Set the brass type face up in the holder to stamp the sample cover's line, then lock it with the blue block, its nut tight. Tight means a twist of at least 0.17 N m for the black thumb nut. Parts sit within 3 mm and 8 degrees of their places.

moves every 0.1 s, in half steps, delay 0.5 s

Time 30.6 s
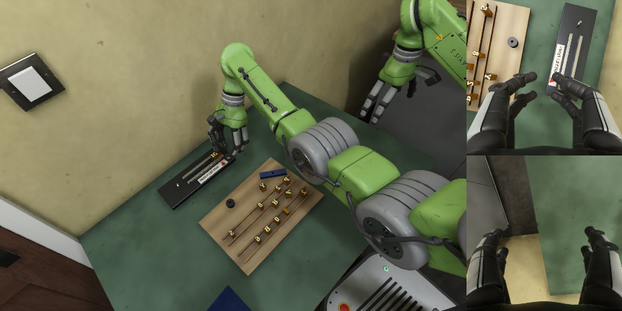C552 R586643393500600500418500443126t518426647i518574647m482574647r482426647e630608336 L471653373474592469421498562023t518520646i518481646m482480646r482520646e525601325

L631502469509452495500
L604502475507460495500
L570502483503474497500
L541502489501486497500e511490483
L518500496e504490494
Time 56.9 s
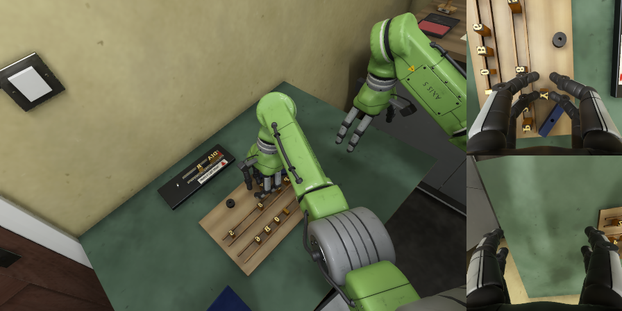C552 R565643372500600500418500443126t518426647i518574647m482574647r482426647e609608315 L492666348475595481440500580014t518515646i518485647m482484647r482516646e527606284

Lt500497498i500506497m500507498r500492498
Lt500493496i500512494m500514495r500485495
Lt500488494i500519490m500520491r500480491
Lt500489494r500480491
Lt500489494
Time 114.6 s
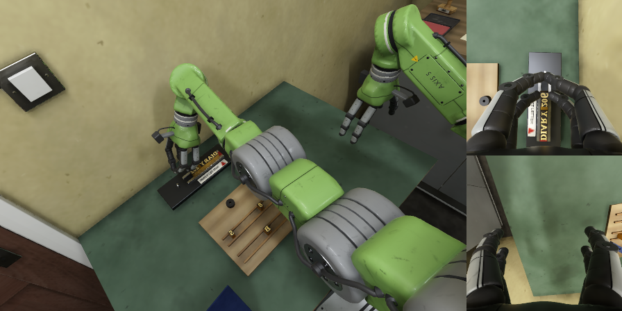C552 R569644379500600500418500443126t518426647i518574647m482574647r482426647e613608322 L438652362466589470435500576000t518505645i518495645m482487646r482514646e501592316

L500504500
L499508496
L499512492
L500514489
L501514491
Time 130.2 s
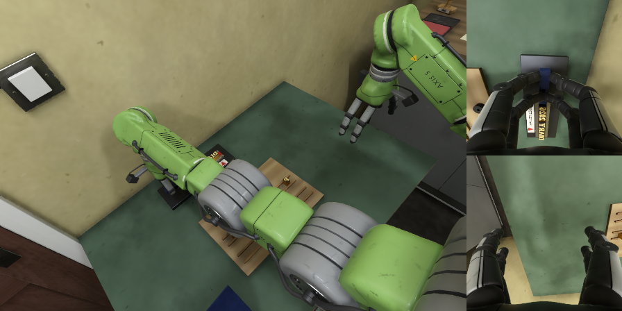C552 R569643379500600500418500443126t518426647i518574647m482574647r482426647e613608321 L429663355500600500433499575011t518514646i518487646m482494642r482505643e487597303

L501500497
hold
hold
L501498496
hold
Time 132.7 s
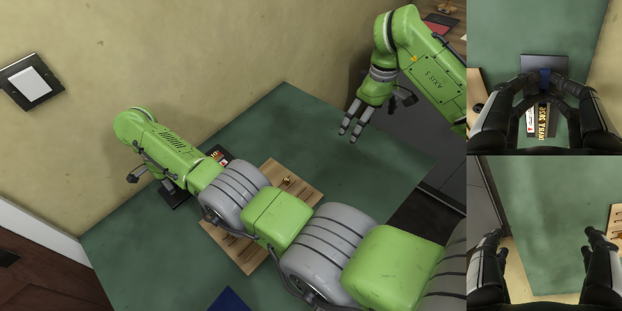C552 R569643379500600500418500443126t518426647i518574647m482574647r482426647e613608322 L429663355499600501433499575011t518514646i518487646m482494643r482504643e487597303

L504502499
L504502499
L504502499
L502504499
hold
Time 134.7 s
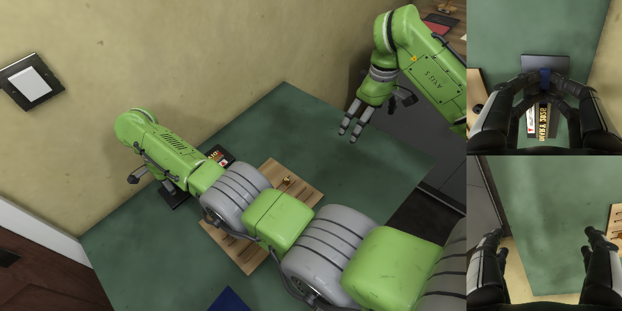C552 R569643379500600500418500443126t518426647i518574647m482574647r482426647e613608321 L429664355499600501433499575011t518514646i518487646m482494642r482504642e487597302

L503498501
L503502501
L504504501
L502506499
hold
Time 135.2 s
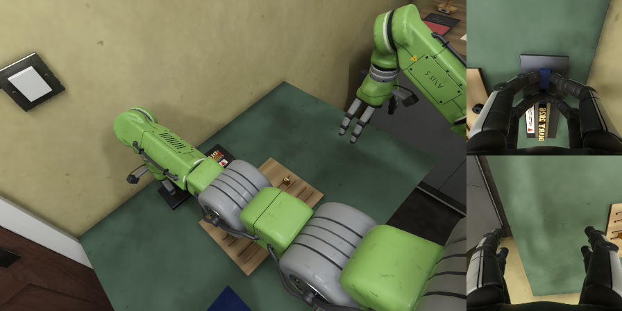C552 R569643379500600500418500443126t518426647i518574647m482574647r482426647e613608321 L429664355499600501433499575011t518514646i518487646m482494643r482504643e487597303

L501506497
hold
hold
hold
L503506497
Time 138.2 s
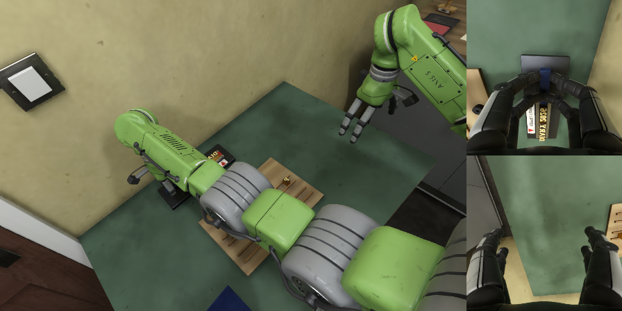C552 R569643379500600500418500443126t518426647i518574647m482574647r482426647e613608321 L429664355499600501433499575011t518514646i518487646m482494642r482504642e487598302

L503506497
hold
L503506497499500498500
L501504497501500497500
L506504498
L508504499
L508500497
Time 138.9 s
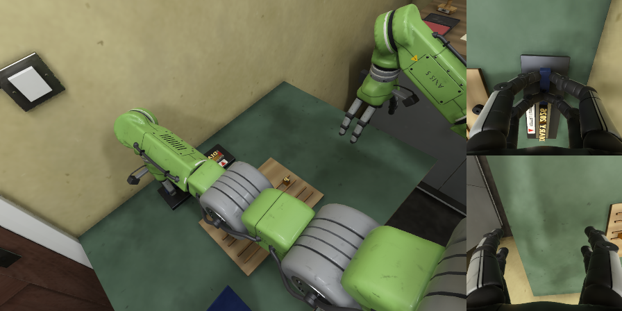C552 R569643379500600500418500443126t518426647i518574647m482574647r482426647e613608321 L429664355499600501433499575011t518514646i518487646m482494642r482504642e487597302

L502500495
L502502495
hold
L503504497
L503506497
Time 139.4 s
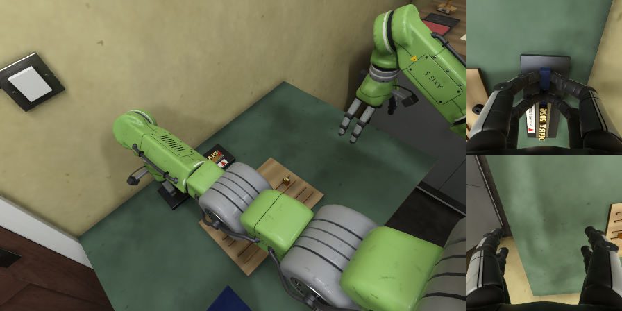C552 R569643379500600500418500443126t518426647i518574647m482574647r482426647e613608322 L429664355500600502433499575011t518514646i518487646m482494642r482504642e487598302

L503504497
L502502495
hold
hold
L503504497
L501506497
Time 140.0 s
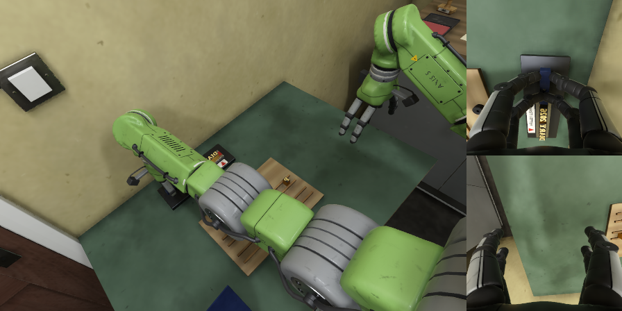C552 R569643379500600500418500443126t518426647i518574647m482574647r482426647e613608321 L429665355500600502433499575011t518514646i518487646m482494642r482504642e487598302

hold
L503506497500502500500
hold
L501506496501500497500
L501502497
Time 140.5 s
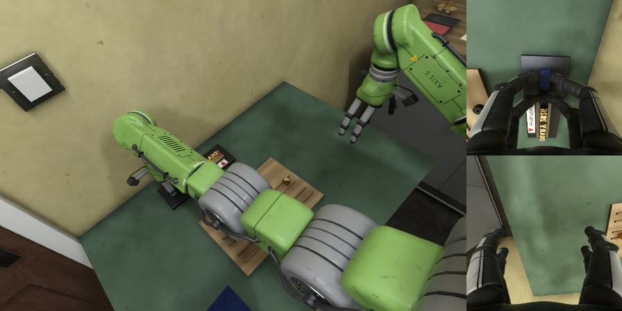C552 R569643379500600500418500443126t518426647i518574647m482574647r482426647e613608321 L429665355501600502433499575011t518514646i518487646m482494642r482504642e487598302

L504500499
L506500498
hold
L506502498
L504504499
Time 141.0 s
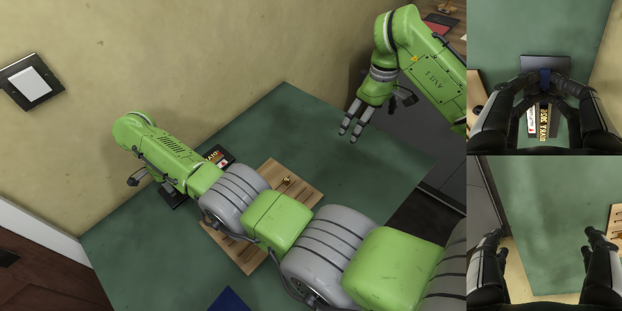C552 R569643379500600500418500443126t518426647i518574647m482574647r482426647e613608322 L429665355501600503434499575011t518514646i518487646m482494642r482504642e486597302

L504504499500500500500
L504504499
L504504499502500499500
L504506499
hold
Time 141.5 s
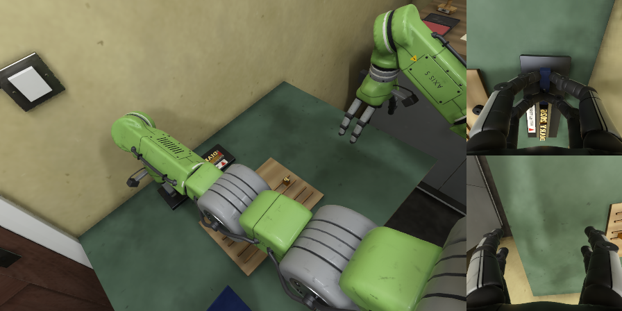C552 R569643379500600500418500443126t518426647i518574647m482574647r482426647e613608321 L429665355502600503434499575011t518514646i518487646m482494642r482504642e486598301

L503506497501500497500
hold
L502504499501500496500
L502502499502500495500
L504504499502500495500
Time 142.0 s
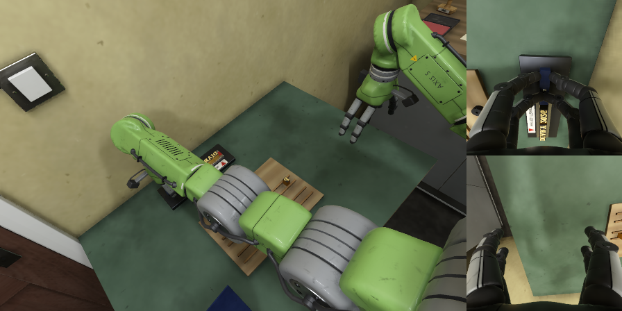C552 R569643379500600500418500443126t518426647i518574647m482574647r482426647e613608321 L429666355503600505434498575011t519514646i518487646m482494642r482504642e486598301

L504504499503500497500
L504504499501500497500
L504504499501500497500
hold
L504504499
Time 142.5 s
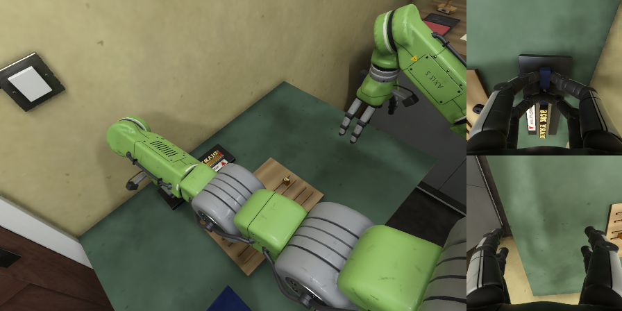C552 R569643379500600500418500443126t518426647i518574647m482574647r482426647e613608322 L429666355507600507434499575011t519514646i518487646m482494642r482504642e484596301

L504504499499500498500
hold
hold
L502498499
hold
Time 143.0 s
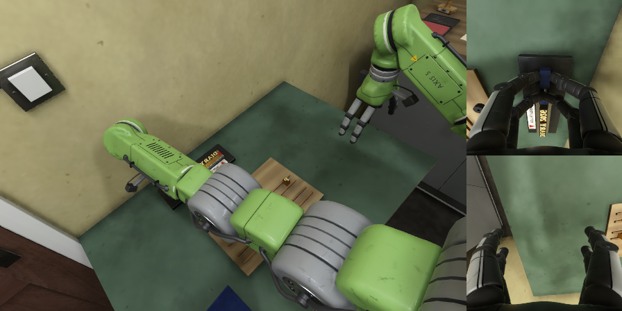C552 R569643379500600500418500443126t518426647i518574647m482574647r482426647e613608321 L429667355509599508434500575011t519514646i518487646m482494642r482504642e483596301

hold
hold
Li500525487
Lt500488495i500517492m500510495r500490495
Lt500497499i500504499m500503499r500497499
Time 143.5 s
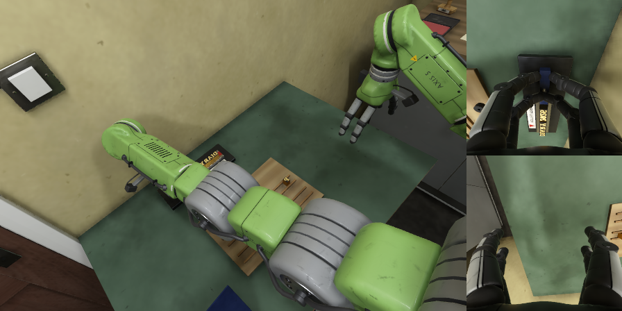C552 R569643379500600500418500443126t518426647i518574647m482574647r482426647e613608321 L429667355510599508434501575011t519514646i518487646m482494642r482504642e482595301

Lt500501500i500499500m500499500r500501500
Lt500501500i500499500m500498500r500502500
Lt500502499i500499499m500497500r500503500
Lt500502500i500498500
Lt500506500i500493500m500491502r500511502
Li500493500m500489503r500513503
Li500495500m500489503r500513503
Lm500492502
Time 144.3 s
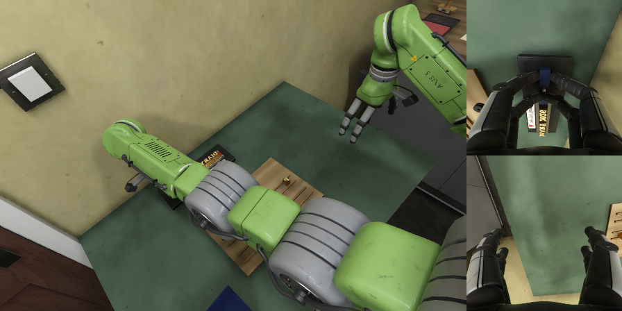C552 R569643379500600500418500443126t518426647i518574647m482574647r482426647e613608321 L429667355510599508434501575015t519516646i518485647m482493642r482505642e482595301

Lr500504501
Lm500498501r500502501
hold
hold
hold
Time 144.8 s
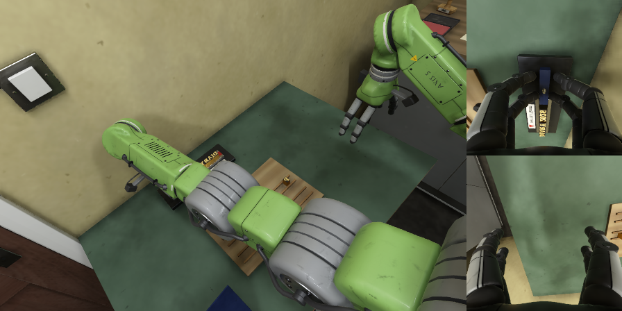C552 R569643379500600500418500443126t518426647i518574647m482574647r482426647e613608321 L429667355510599508434501575027t519522646i518479647m482484645r482516645e482595301

hold
L506498498
hold
L505496496
L503496497
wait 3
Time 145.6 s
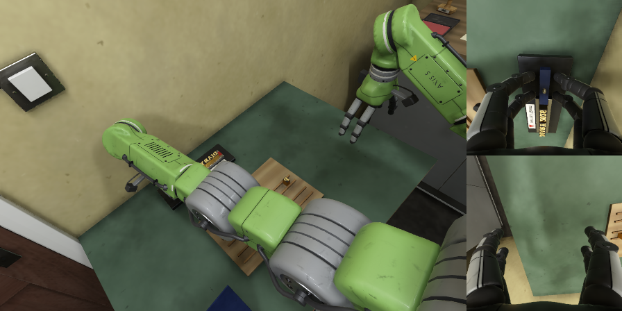C552 R569643379500600500418500443126t518426647i518574647m482574647r482426647e613608321 L429667355510599508434501575029t519522646i518478647m482478647r482522646e482595301

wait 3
L504496499t500501500i500499500m500499500r500501500
L504488499503500501500t500503500i500497500m500497500r500503500
L505476496
L516462490499492503500
L531452485497478503500
L560464472493456505500
L589478457489436506500
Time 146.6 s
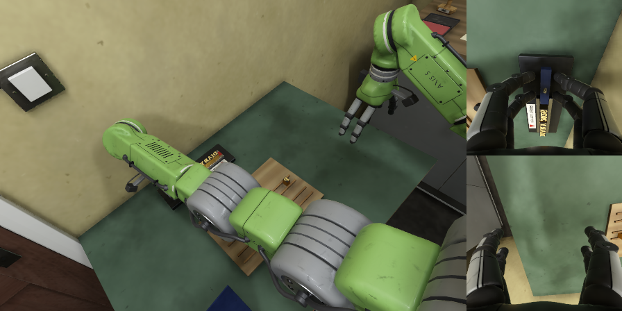C552 R569643379500600500418500443126t518426647i518574647m482574647r482426647e613608321 L429667355510599508434501575029t519522646i518478647m482478647r482522646e483595301

L618494444485416505500
L634502440482404504500
L629512446481406501500
L609516456482418498500
L576520470485442495500
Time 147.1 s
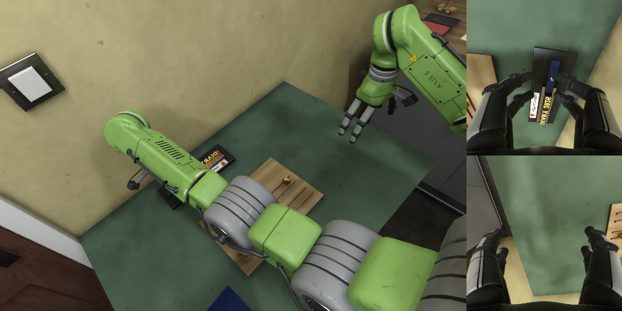C552 R569643379500600500418500443126t518426647i518574647m482574647r482426647e613608321 L433659353507599509426499567034t519525646i518475647m482475647r482525646e491602296

L546520481490464495500
L522514490494482496500
L509510497
Le503480497
Le502478495
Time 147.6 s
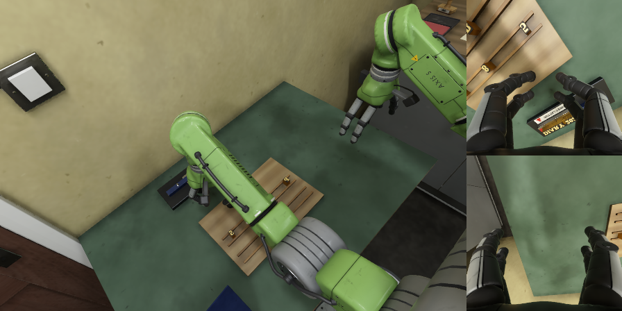C552 R569643379500600500418500443126t518426647i518574647m482574647r482426647e613608322 L466658338499600497400498491034t519525646i518475647m482475647r482525646e515617284

hold
hold
hold
hold
hold
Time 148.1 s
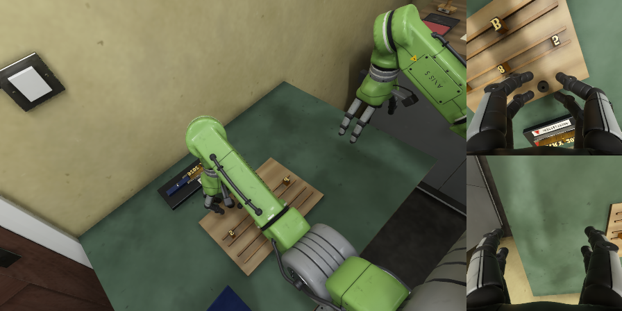C552 R569643379500600500418500443126t518426647i518574647m482574647r482426647e613608322 L472662336502600492403500474034t519525646i518475647m482475647r482525646e518618282

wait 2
L504512499
L504526499
L504530499
L502524499
L502518499
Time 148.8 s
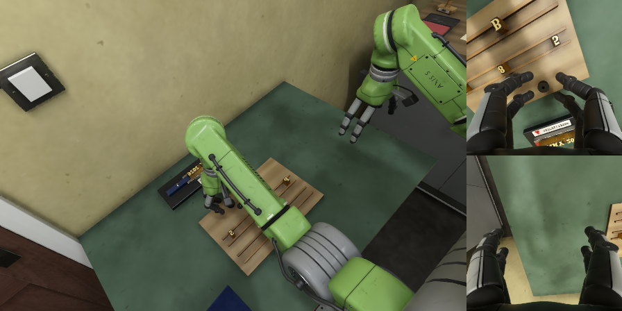C552 R569643379500600500418500443126t518426647i518574647m482574647r482426647e613608322 L472662336502600492403500474034t519525646i518475647m482475647r482525646e518617282

L502510499
L501506497
hold
hold
hold
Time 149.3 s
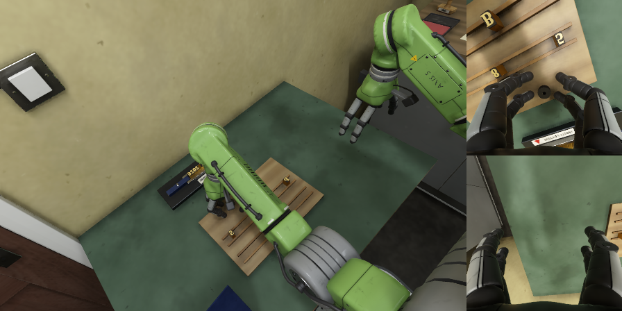C552 R569643379500600500418500443126t518426647i518574647m482574647r482426647e613608322 L472668336502600492403500474034t519525646i518475647m482475647r482525646e518620281

hold
hold
L500500500
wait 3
Lt500496500i500505500m500505500r500495500
hold
Lt500496500i500505500m500505500r500495500
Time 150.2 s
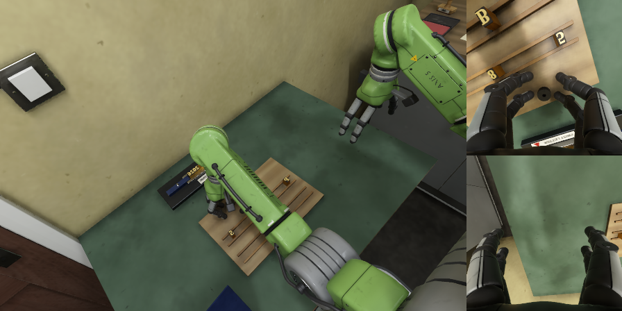C552 R569643379500600500418500443126t518426647i518574647m482574647r482426647e613608322 L472669336502600492403500474034t519525646i518475647m482475647r482525646e518621281

Lt500496500i500505500m500505500r500495500
Lt500496500i500505500m500505500r500495500
Lt500496500i500505500m500505500r500495500
Lt500496501i500505500m500500499r500501500
Lt500496500i500505500m500500499r500501499
Lt500495500i500505500
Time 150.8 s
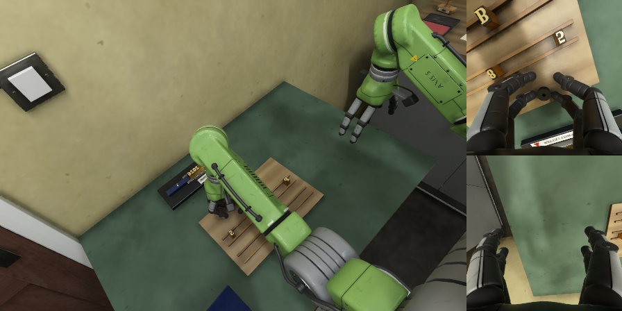C552 R569643379500600500418500443126t518426647i518574647m482574647r482426647e613608322 L472670336502600492403500474025t519521646i518480647m482480647r482520646e518621281

Lt500495500i500505500
Lt500495500i500505500
Lt500495500i500505500
Lt500495500i500505500r500501500
Lt500497500i500502500r500500501
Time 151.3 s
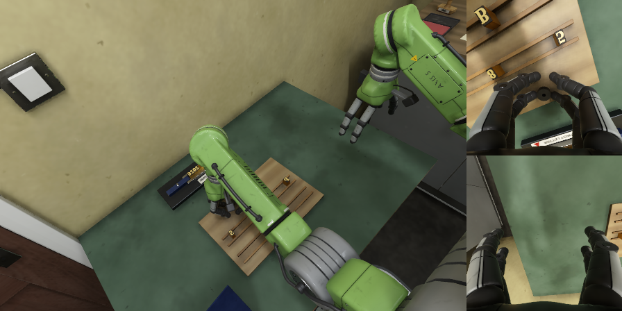C552 R569643379500600500418500443126t518426647i518574647m482574647r482426647e613608322 L472670336502600492403500474012t519515647i518487647m482481647r482519647e518621281

Lt500496498i500507497m500507498r500493498
Lt500490495i500516492m500516495r500484495
Lt500485492i500523487m500523491r500477490
Lt500485492i500523487m500523490r500477490
hold
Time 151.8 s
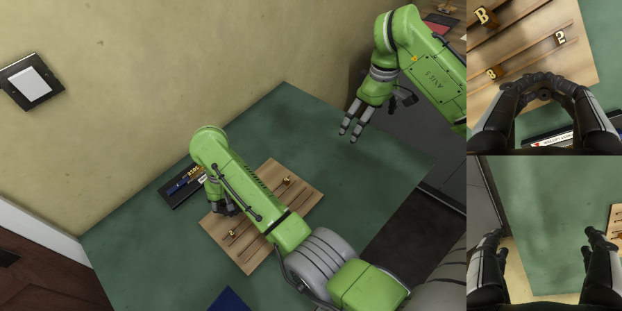C552 R569643379500600500418500443126t518426647i518574647m482574647r482426647e613608322 L472670336502600492403500474000t519507647i518493647m482481646r482520646e518621281

hold
hold
hold
hold
hold
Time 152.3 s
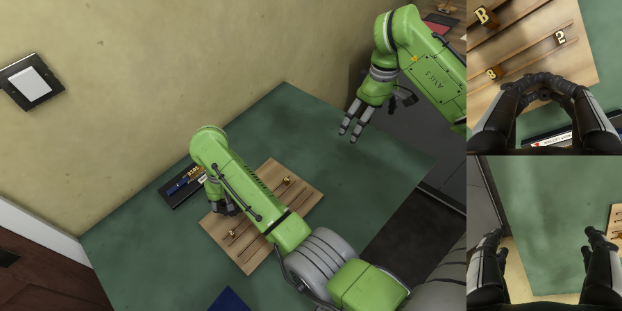C552 R569643379500600500418500443126t518426647i518574647m482574647r482426647e613608322 L472670336502600492403500474000t519505646i518495646m482484646r482518646e518621281

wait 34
L501488497
L501478497501498502500
L498460501501496502500
L491448505500490500500
L475446513500474500500
Re498502501 L457458522500456500500e461456533
L435474537501434497500
L417488545502418499500
L404500552500408500500
L403504555501406502500
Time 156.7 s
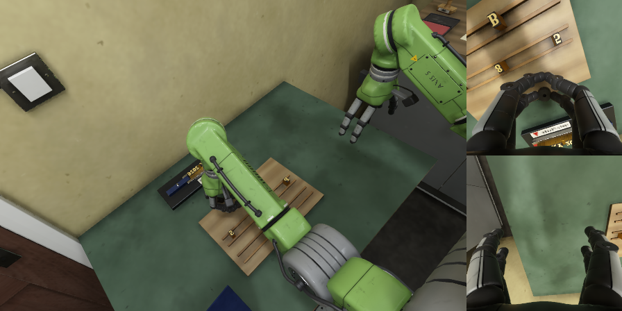C552 R569643379500600500418500443126t518426647i518574647m482574647r482426647e613608322 L471662336501600493404499471000t519505646i518495646m482484646r482518646e517617282

L412508549503414503500
L428512541503428503500
L450512527503450503500
L470510517503470503500
L488510507503486503500
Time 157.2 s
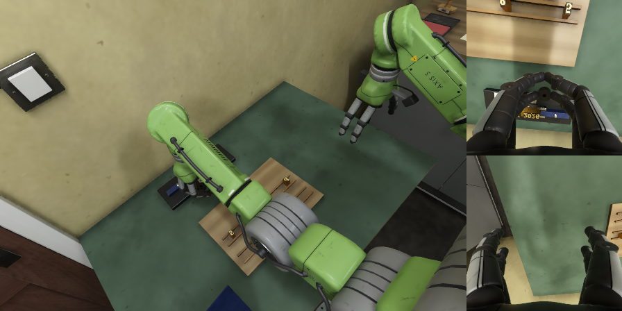C552 R569643379500600500418500443126t518426647i518574647m482574647r482426647e613608322 L453657346507600494438500421000t519505646i518495646m482484646r482518646e501609295

hold
L502502499
hold
hold
hold
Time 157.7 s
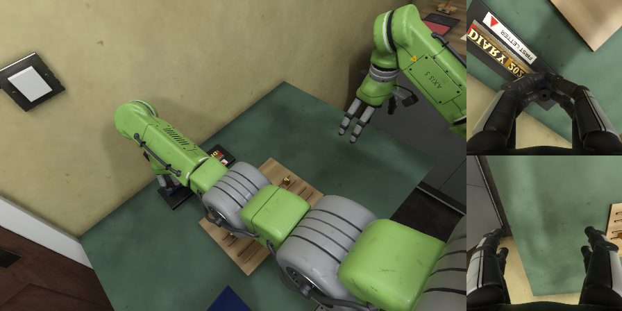C552 R569643379500600500418500443126t518426647i518574647m482574647r482426647e613608321 L436660356509600498490499401000t519505646i518495646m482484646r482518646e487599304

hold
hold
L503498497
hold
hold
hold
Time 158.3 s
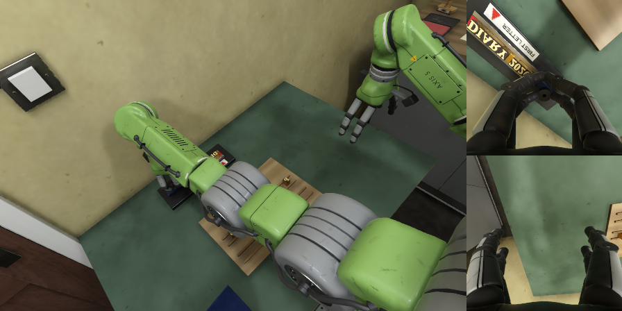C552 R569643379500600500418500443126t518426647i518574647m482574647r482426647e613608321 L435661356507600500491500400000t519505646i518495646m482484646r482518646e487599304

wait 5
L504502499
L504506499
L504508499
L502508499
L502506499
L504504499
L504500499500500500500
hold
L504496499
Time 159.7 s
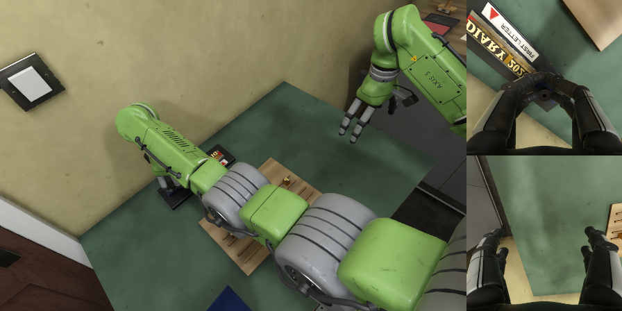C552 R569643379500600500418500443126t518426647i518574647m482574647r482426647e613608321 L436662356508600499492500400000t519505646i518495646m482484646r482518646e487600304

hold
L504496499500502500500
L503496497500516500500
L504496492500534500500
L500496489500564500500
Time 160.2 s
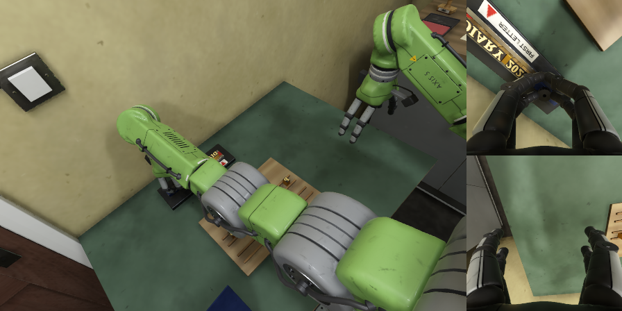C552 R569643379500600500418500443126t518426647i518574647m482574647r482426647e613608321 L436664356508600499491500400000t519505646i518495646m482484646r482518646e487600304

L500496487500592500500
L497496486500608500500
L493496488501612502500
L490496491501614502500
L489496493500616500500
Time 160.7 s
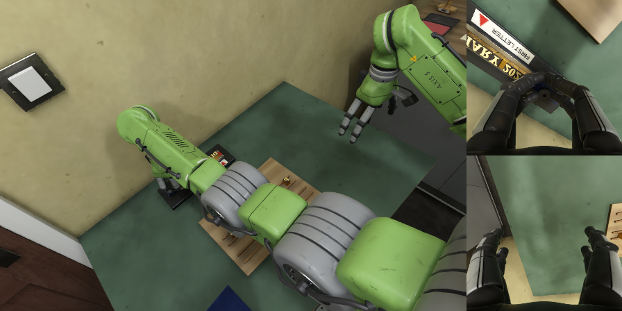C552 R569643379500600500418500443126t518426647i518574647m482574647r482426647e613608321 L435664356508600498480500402000t519505646i518495646m482484646r482518646e487599304

L488496496500616500500
L487496498501616502500
L488496502501616502500
L489496506501616502500
L493496509500616500500
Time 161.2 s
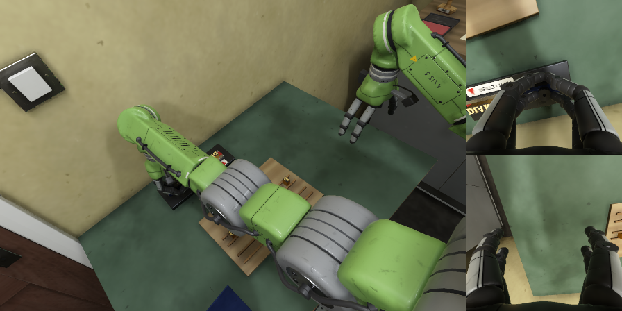C552 R569643379500600500418500443126t518426647i518574647m482574647r482426647e613608321 L433664353503600493405500468000t519505646i518495646m482484646r482518646e487598304

L493496511500616500500
L497496514501616502500
L499496515503614501500
L503496514500612500500
L505496513500604500500
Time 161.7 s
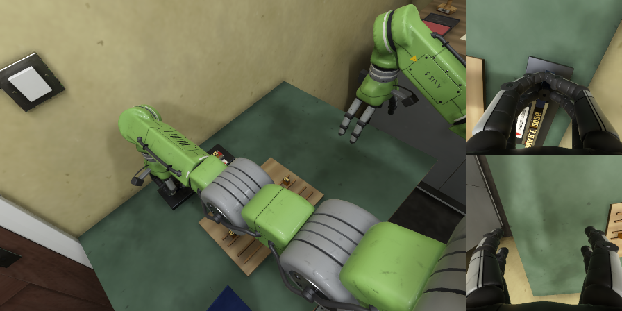C552 R569643379500600500418500443126t518426647i518574647m482574647r482426647e613608321 L428664353495600494425500566000t519505646i518495646m482484646r482518646e488597304

L506496511500580500500
L507496506502552499500
L505496502502524499500
hold
hold
